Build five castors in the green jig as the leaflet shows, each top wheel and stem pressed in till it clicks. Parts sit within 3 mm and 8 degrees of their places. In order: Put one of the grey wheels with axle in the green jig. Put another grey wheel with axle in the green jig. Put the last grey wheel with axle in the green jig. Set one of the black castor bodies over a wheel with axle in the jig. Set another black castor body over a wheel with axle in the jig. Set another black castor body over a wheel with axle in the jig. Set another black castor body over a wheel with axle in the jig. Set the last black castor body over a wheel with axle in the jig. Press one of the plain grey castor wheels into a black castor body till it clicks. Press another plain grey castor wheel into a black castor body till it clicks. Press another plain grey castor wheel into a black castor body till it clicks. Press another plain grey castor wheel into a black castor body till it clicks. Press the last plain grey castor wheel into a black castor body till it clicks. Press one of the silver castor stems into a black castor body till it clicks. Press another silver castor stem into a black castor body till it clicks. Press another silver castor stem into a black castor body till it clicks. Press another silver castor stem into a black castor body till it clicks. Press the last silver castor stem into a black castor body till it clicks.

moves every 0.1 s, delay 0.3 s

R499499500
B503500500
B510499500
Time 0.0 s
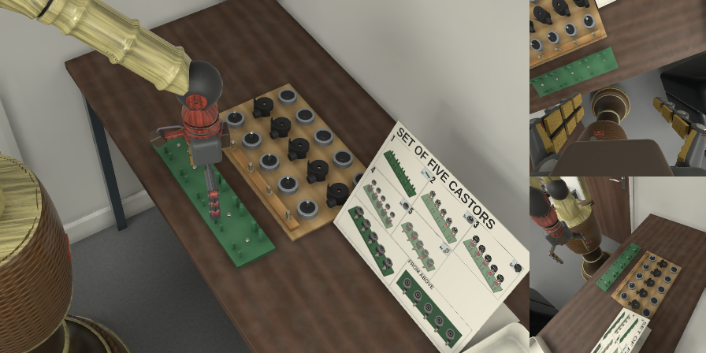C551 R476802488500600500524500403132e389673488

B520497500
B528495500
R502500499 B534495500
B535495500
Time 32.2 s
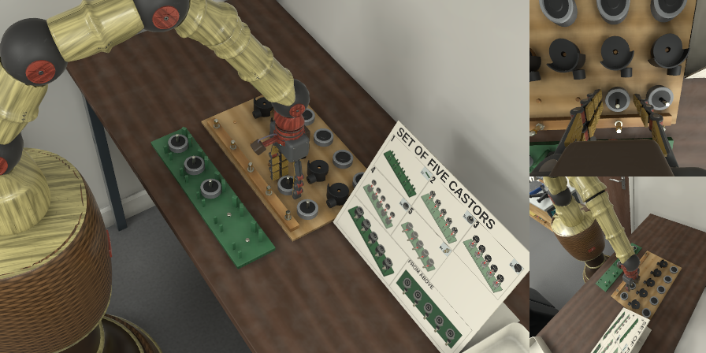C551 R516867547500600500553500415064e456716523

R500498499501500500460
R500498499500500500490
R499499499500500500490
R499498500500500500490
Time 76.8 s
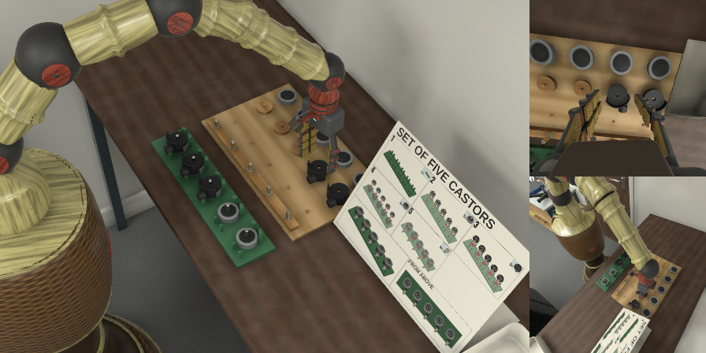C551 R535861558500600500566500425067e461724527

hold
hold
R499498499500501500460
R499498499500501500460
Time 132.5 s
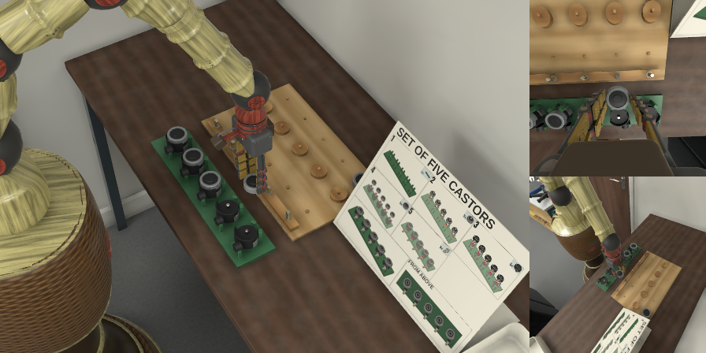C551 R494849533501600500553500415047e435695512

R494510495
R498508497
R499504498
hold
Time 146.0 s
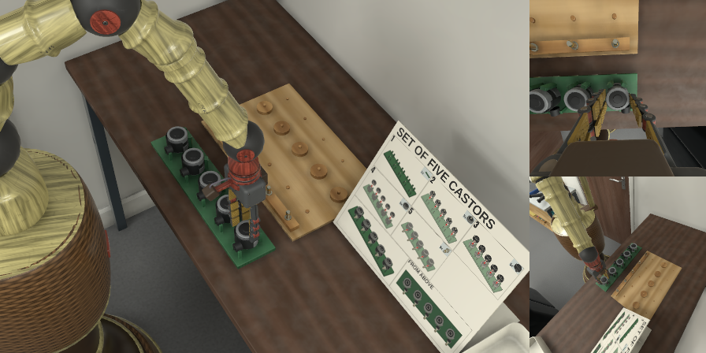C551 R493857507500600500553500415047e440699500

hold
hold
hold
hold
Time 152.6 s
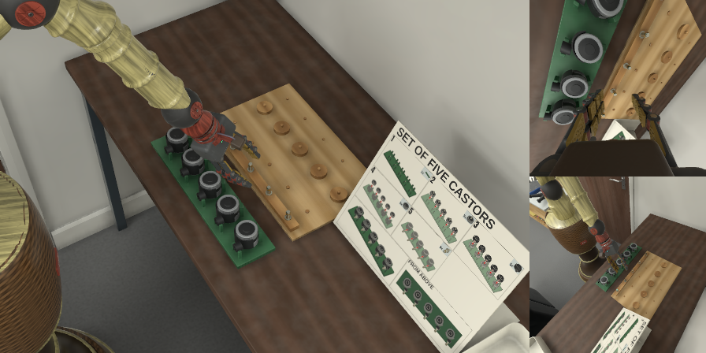C551 R492844546546585525522462590058e406699505

R477493557495455482500e503507516
R475493551496459483500e504507514
R473495544497464484500e503507514
R474494537498468486500e502505512
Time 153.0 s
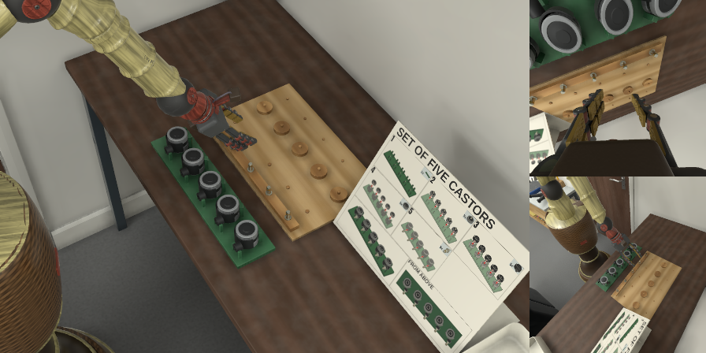C551 R486842572543578546451477584058e406701511

R476495530499473489500
R480495523500479491500
R485497516500485493500
R490498509500490496500
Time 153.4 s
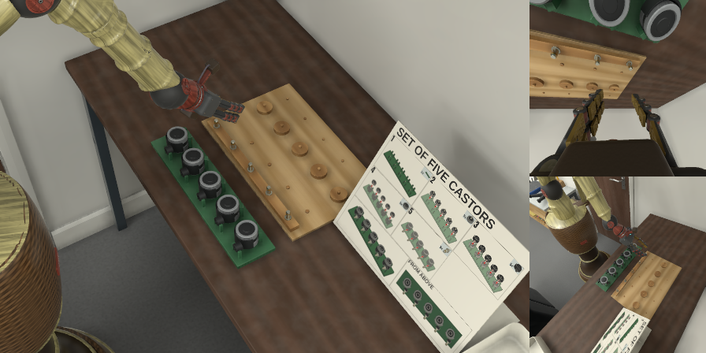C551 R476840588533573560416494554058e405702515

R495497504
R498498500
R499498498501500500500
hold
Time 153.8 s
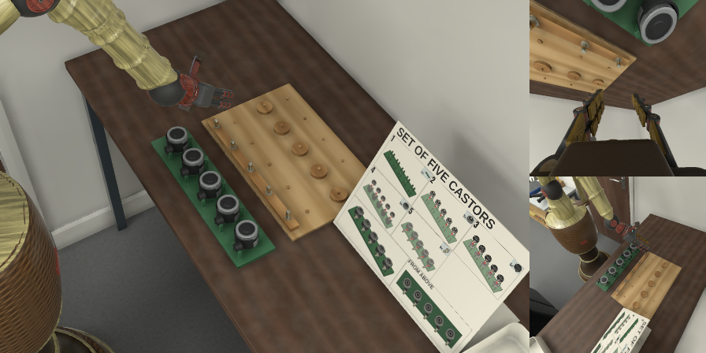C551 R471840593528571565408500540058e405703516

R499498499
R499501499500500500467
R498508500
R498516500
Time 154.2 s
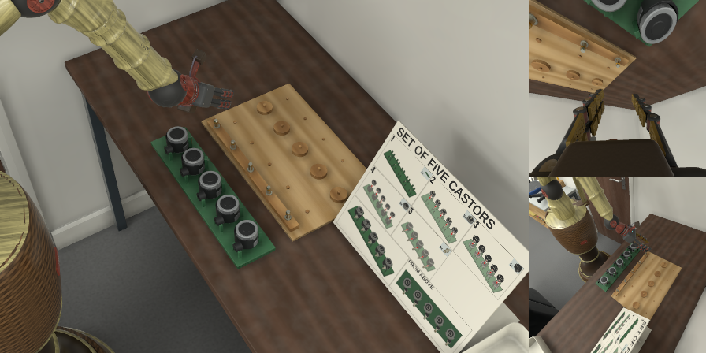C551 R471840593528570565408500540058e405703516

R497526500
R498531500
R497535499
R499532498
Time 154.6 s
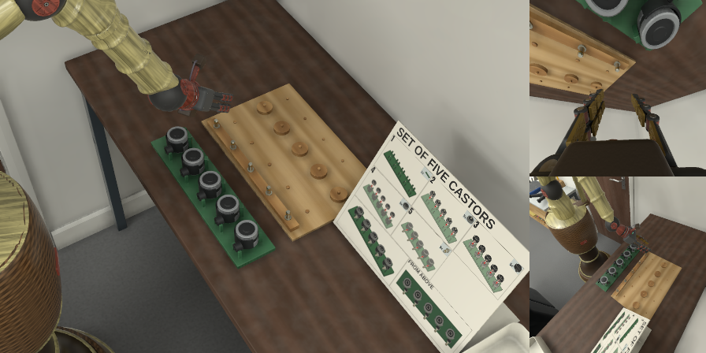C551 R471846593528571565408500540050e407708518

R499524498
R499514498500500500500
R498505498
R499500499
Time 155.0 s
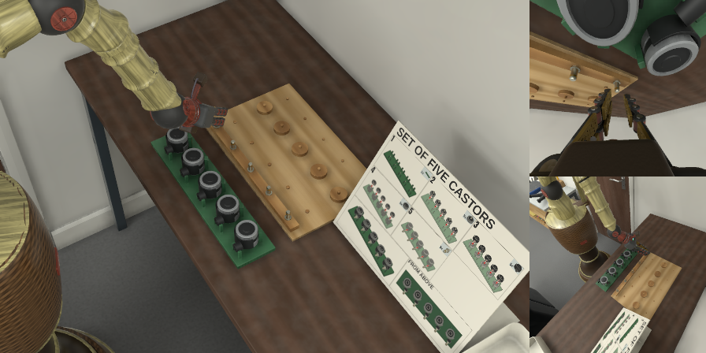C551 R471860593528571565408500540025e411718521

hold
R499498499500500500475
hold
hold
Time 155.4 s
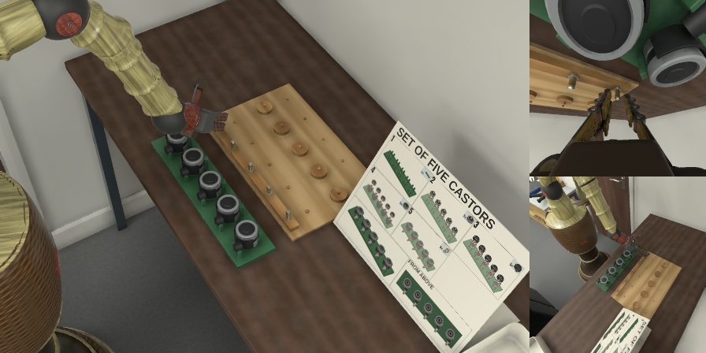C551 R471862593528571565408500539025e412719521

hold
hold
hold
hold
hold
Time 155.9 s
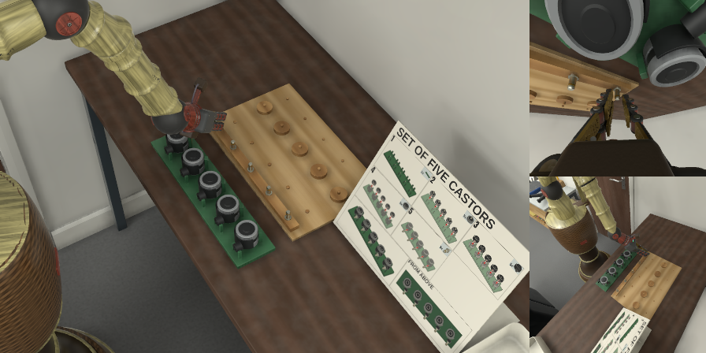C551 R471862593528571565408500539010e412719521

hold
hold
hold
hold
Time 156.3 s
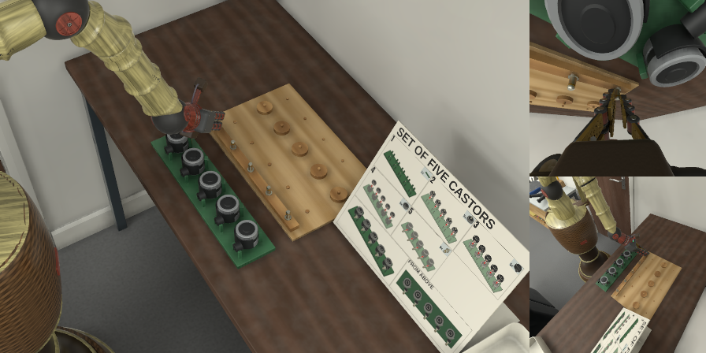C551 R471862593528571565408500539009e412719521

R500493499
R500486499501502501500
R500476499504512508500
R497470498508523516500
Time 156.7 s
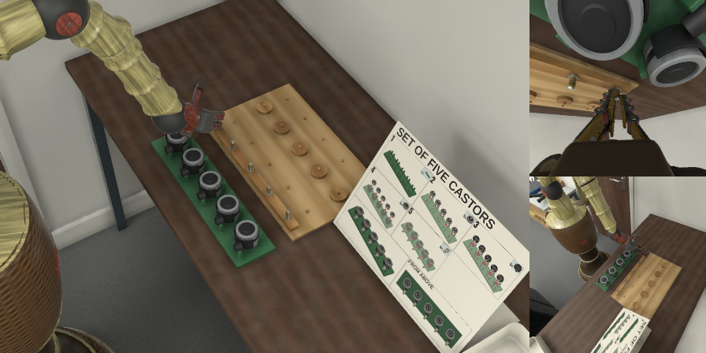C551 R471861593528571565408500539009e412719521

R492474494512532523500
R486481490515536525500
R481490486517538526500
R478493484518539526500
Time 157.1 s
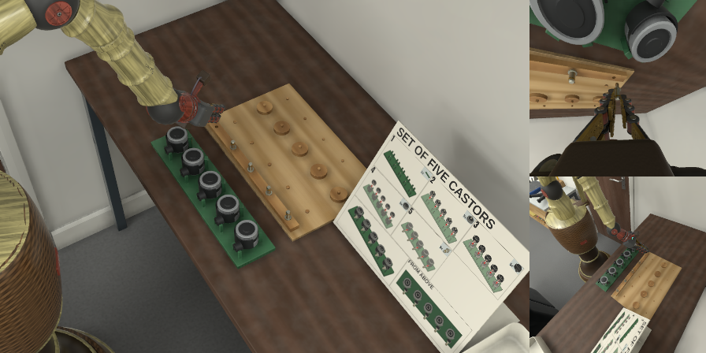C551 R470852592532570563424478562009e407710520

R476495482518539526500
R476495482518539526500
R476496482518539527500
R476496483518539526500
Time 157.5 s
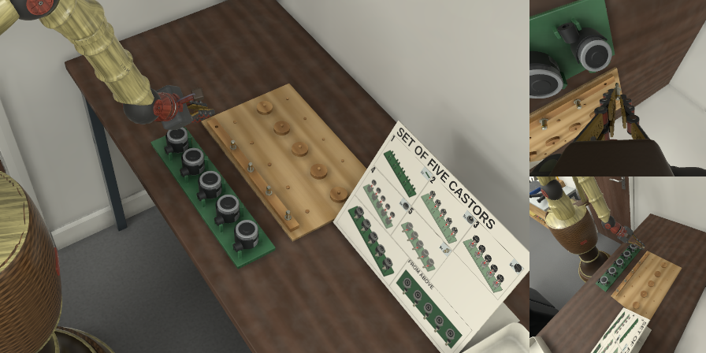C551 R462849586540568561480442579009e401705519

R475497483519539525500
R474499482520539524500
R473500481521538524500
R473501480522538523500
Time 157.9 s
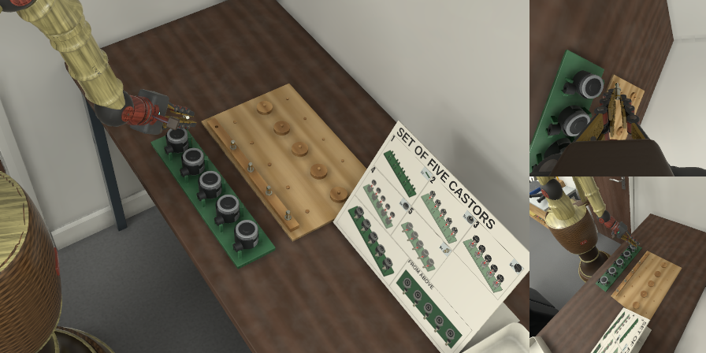C551 R452848579547569555543428555009e394701519

R472503479523539522500
R473504479523540521500
R474508481523539520500e490504513
R476512483523537519500e492508515
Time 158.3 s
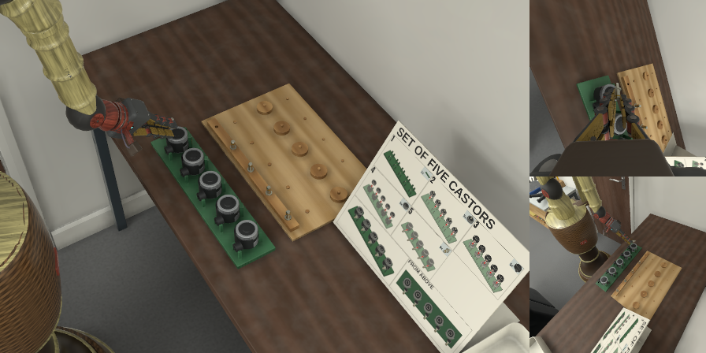C551 R443848573551570550578438507009e389699519

R477523483522536518500e498519522
R480531484522535516500
R485531488520530514500
R492525493516524511500
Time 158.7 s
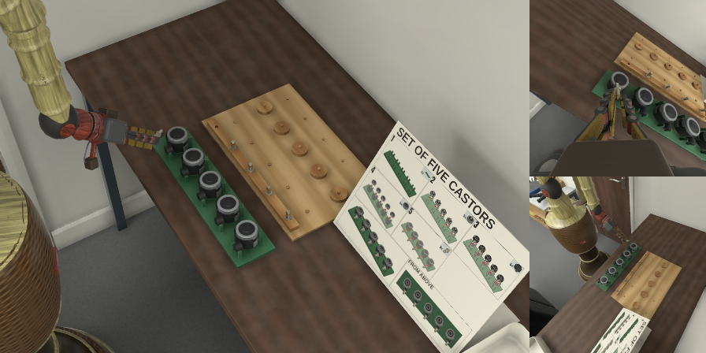C551 R432853565557570543579468447009e384701523

R501514499509514507500
R506506503
R507499504501501500500
R503498501
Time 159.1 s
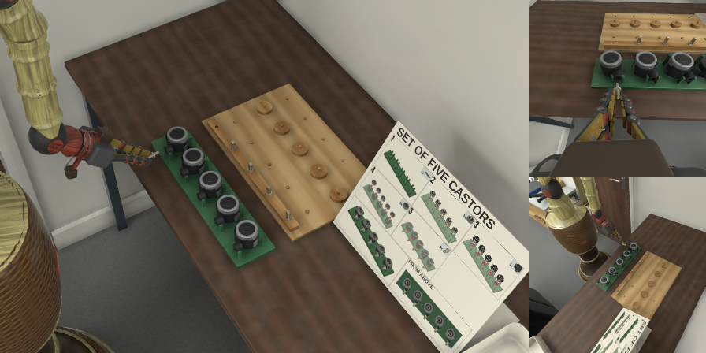C551 R428865562560571538554498416009e384711531

hold
hold
R501497501
R502496502
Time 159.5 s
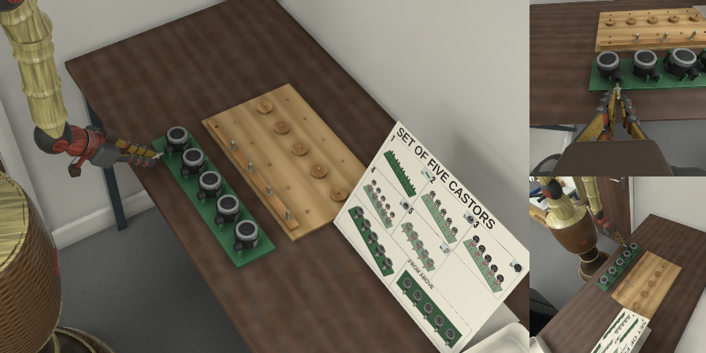C551 R430866563560571537553500415009e385713532

R504496503
R504498502
R504499502
R503499502
R505498503
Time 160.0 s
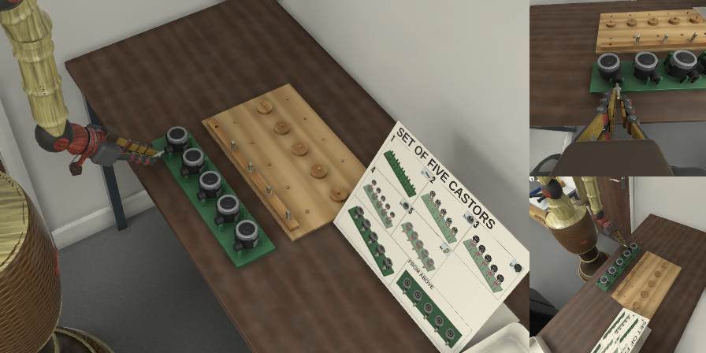C551 R431865564560571537553500415009e385712532

R508498504
R511498506
R513498508
R511497506
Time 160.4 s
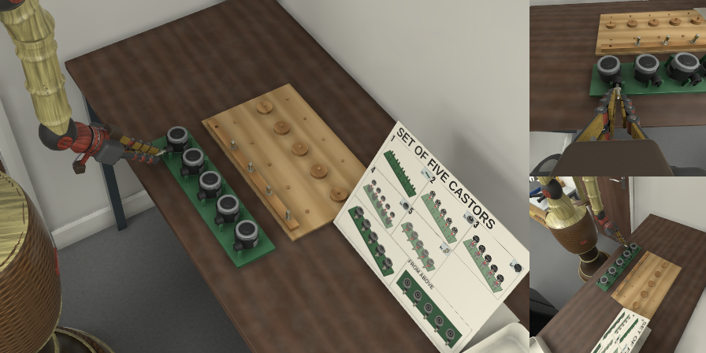C551 R433865565560571537553500415009e387713532

R508497505
hold
hold
R503497503
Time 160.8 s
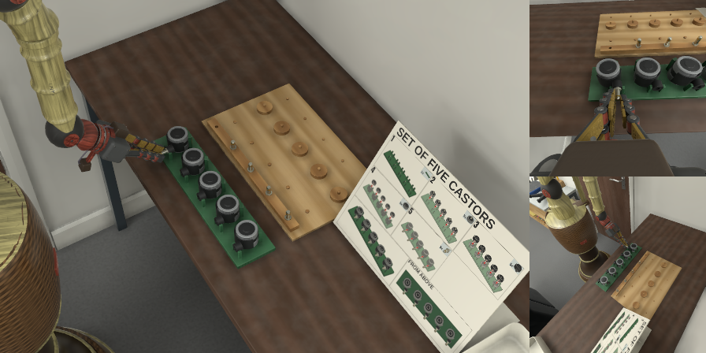C551 R435865567559572537553500415009e388713532

R501498501
R498498499
R496498498
hold
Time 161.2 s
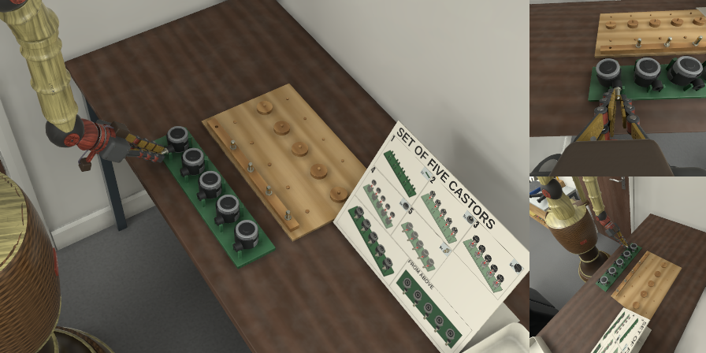C551 R435865567560571537553500415009e388713532

hold
hold
hold
hold
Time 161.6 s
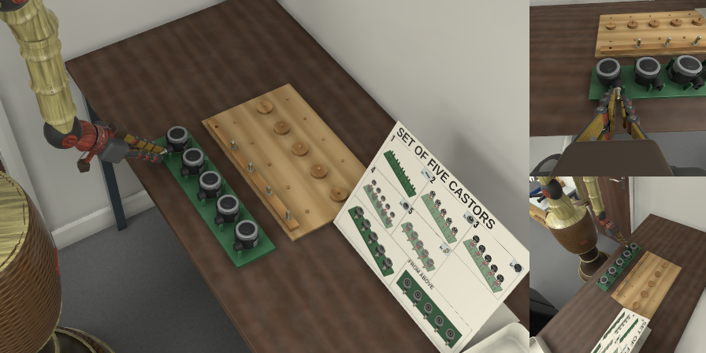C551 R435866566560571537553500415009e387713532

hold
R501498499
R502498500501499500510
hold
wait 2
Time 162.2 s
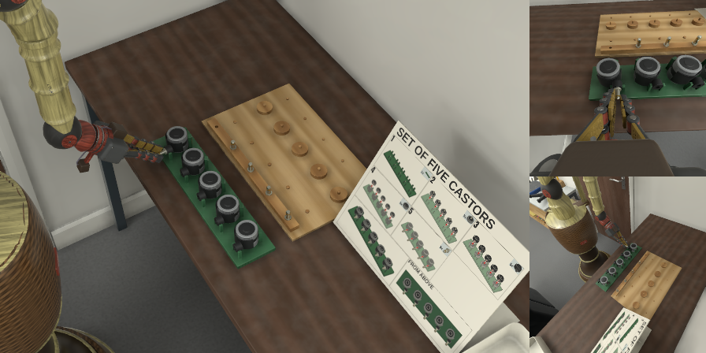C551 R435865566560571537553500415009e387713532

hold
hold
hold
hold
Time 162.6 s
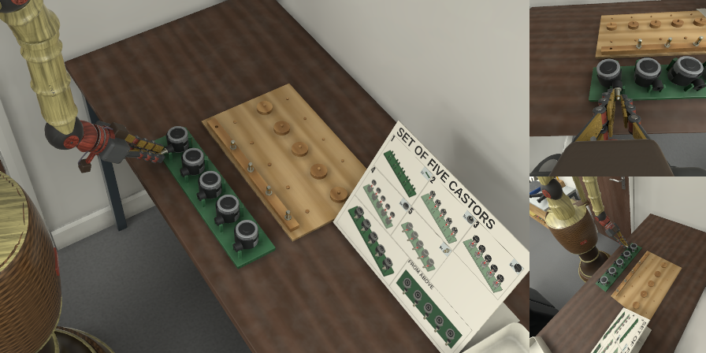C551 R435865567560571538554501416019e388713532

R499492499497496498506
R499484499493490495500
R501472500486481491500
R503466499481473487500
R509466501478468484500
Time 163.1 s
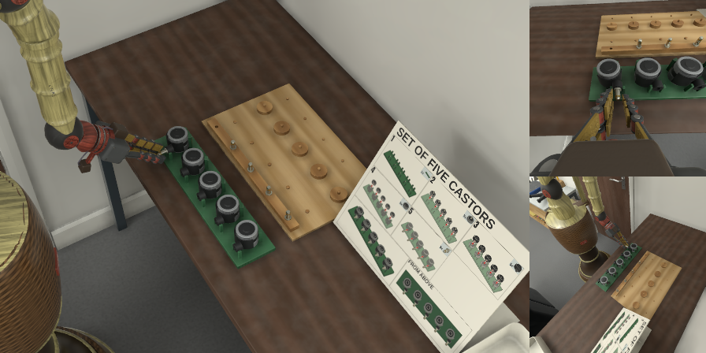C551 R435864567560570539557497418019e387711531

R513475501477466483500
R518484503476464481500
R522489504475462479500
R525492504474461478500
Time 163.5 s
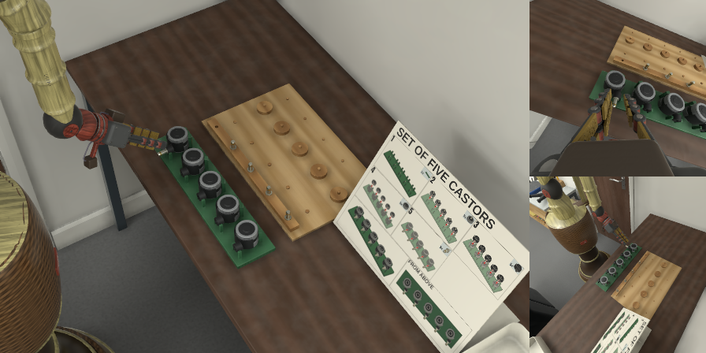C551 R437852567558570542579466449025e386700523

R526493504474460478500
R526495503475460477500
R527497503476460477500
R527499503476461475500
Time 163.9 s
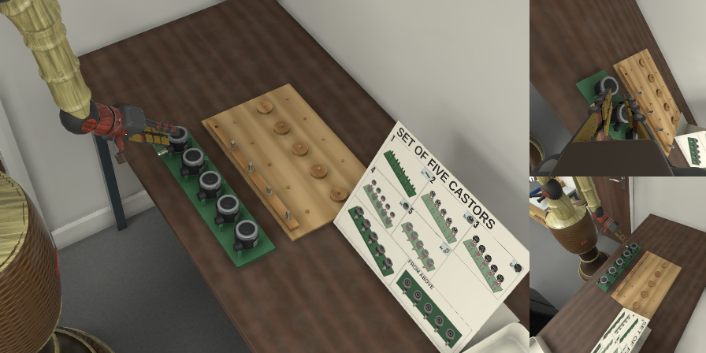C551 R447848569554570547575435510025e392699519

R529499504477461474500
R528501504478461473500
R529501504479461473500
R528502504479461473500
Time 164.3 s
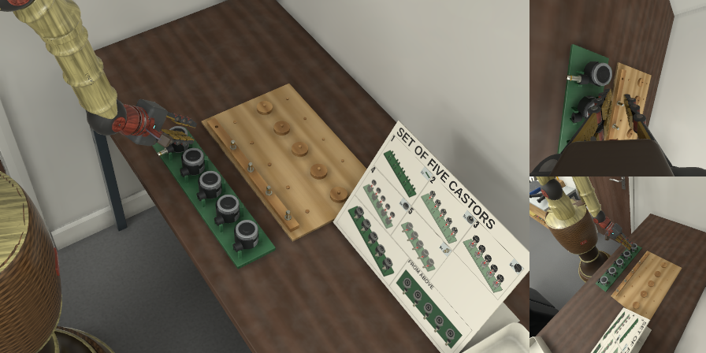C551 R457848571550570552537429560025e397700516

R528502504479461473500
R527503504478461473500
R526504503479463474500
R522506502483469479500
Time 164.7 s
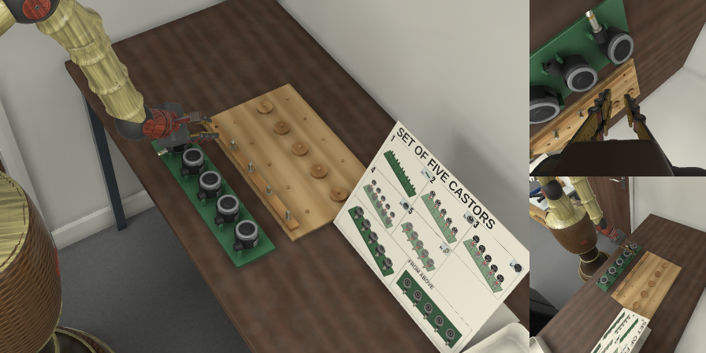C551 R470849573545568558464454582025e406706513

R515511500487478485500
R508512500493488492500
R502511500
R500505499
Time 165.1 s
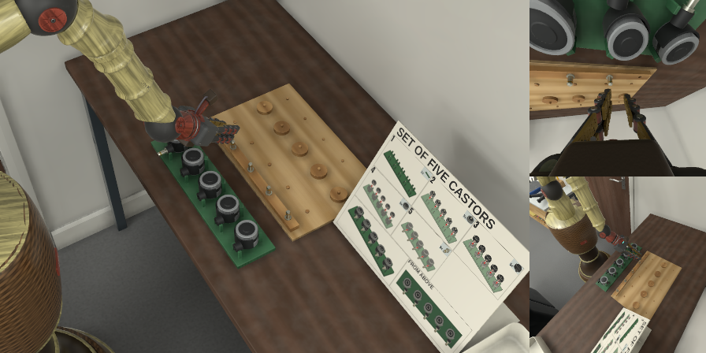C551 R480853575539570560420494560025e412711512

hold
hold
hold
R499499499
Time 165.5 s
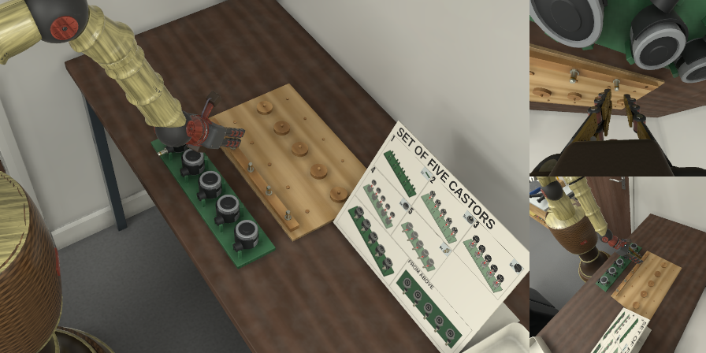C551 R481857575538571559416500555025e414714512

hold
hold
R499499499
hold
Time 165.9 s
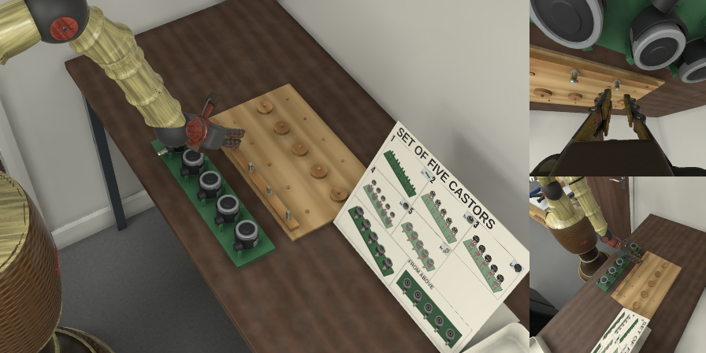C551 R481857575538571559416500555025e414714513

hold
hold
R500503499500500499500
R500508499
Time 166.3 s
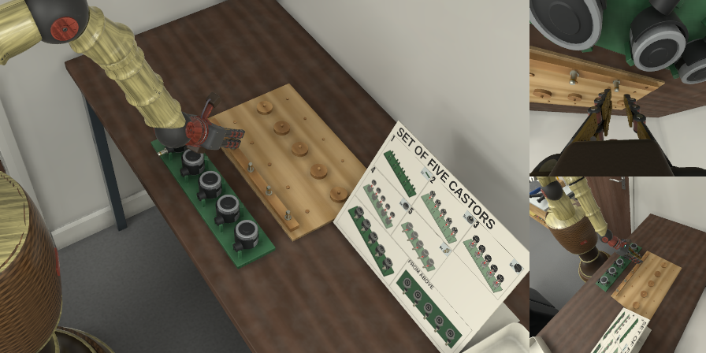C551 R481857575538571559416500555025e414714513

R499511499
R500509499
R499505499
hold
hold
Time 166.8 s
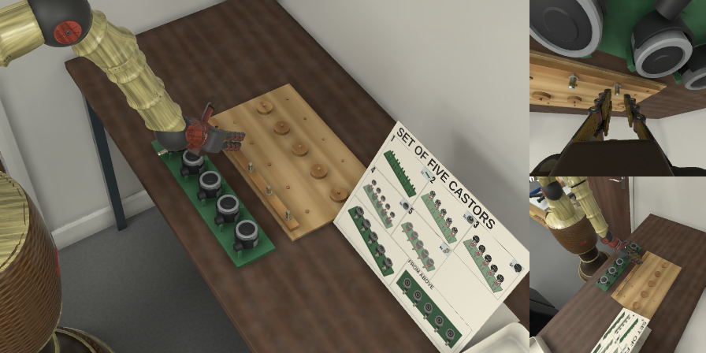C551 R482861575539571559416500555025e415718513

R499498499500499500475
hold
hold
hold
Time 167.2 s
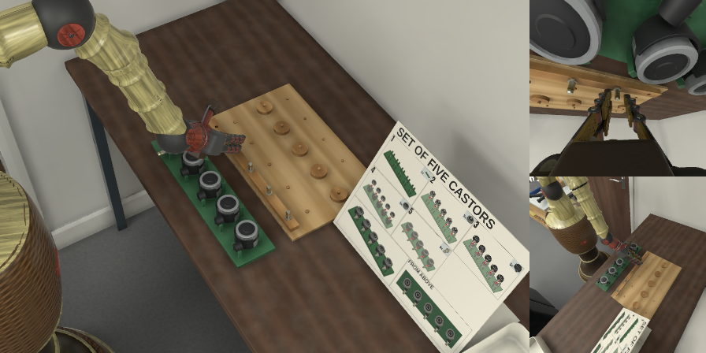C551 R482862575539571559416500555025e416718514

hold
hold
hold
hold
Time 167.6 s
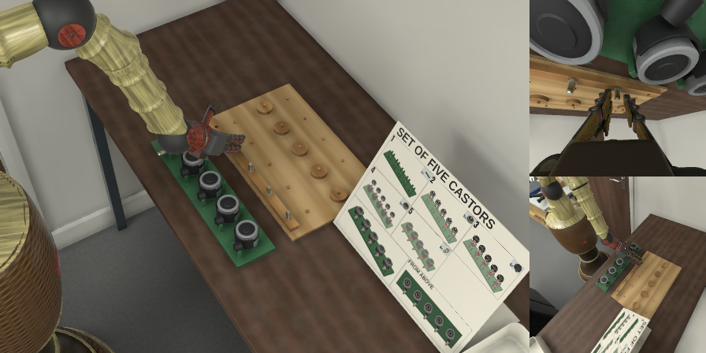C551 R482862575538571559416500554017e416718513

hold
hold
hold
hold
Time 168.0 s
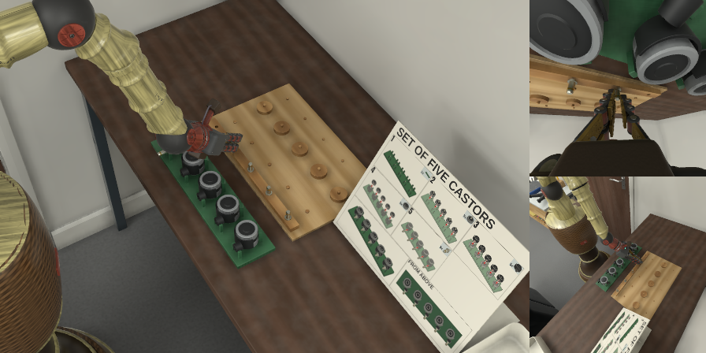C551 R482862575538571559416500554009e416718513

hold
hold
R499497499
hold
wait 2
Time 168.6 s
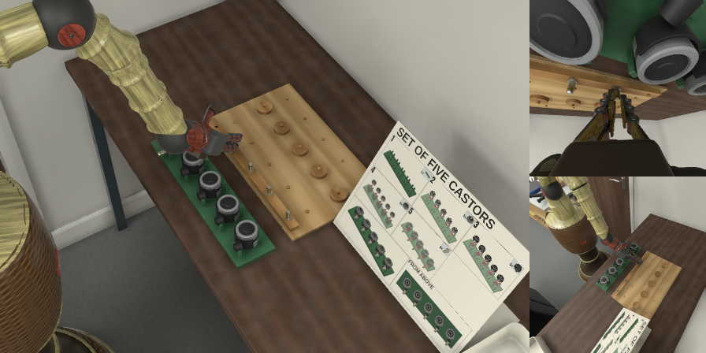C551 R482862575538571559416500554009e416718513

R499493499
R499486498501502501500
R499475498506511507500
R498470498511521515500
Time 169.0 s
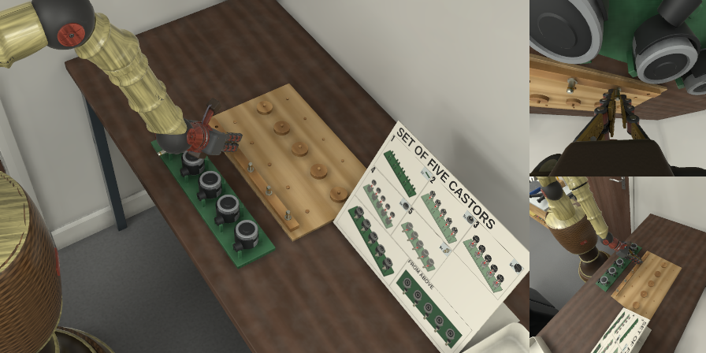C551 R482861575538571559416500554009e415718513

R493472495515529520500
R487481490518534524500
R481489486520536524500
R477493484521537524500
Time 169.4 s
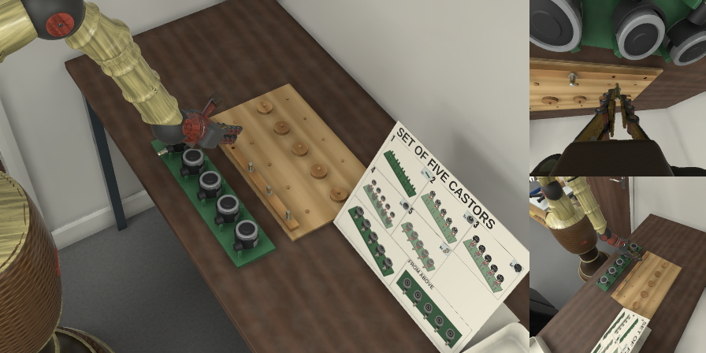C551 R481851574541570558434479572008e411709512

R475495483521537524500
R475495482521537525500
R476496482521537525500
R476496482521537524500
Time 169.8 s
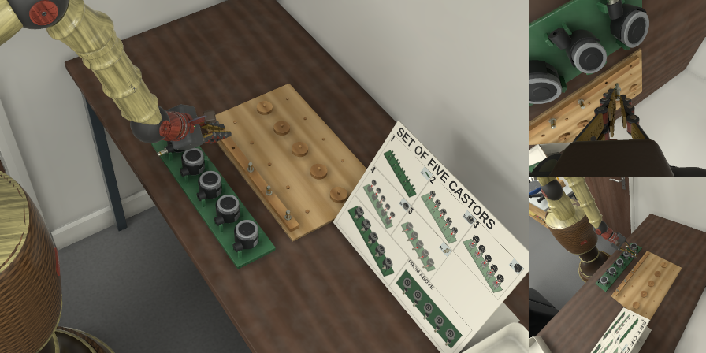C551 R472848568547569556489442581008e406704511

R475497482521537523500
R474498481522537523500
R472500480524537522500
R472502480524537521500e496499504
